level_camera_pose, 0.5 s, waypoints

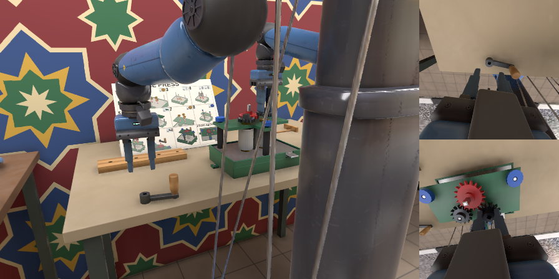R 181 148 847, 0 100 0, 92 0 40, 24. L -171 235 581, 0 100 0, 96 0 27, 40. Base. Camera 337, -1 29 96, 100 2 0
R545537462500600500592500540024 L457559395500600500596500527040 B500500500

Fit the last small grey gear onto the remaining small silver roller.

R545540462500600500592500540000
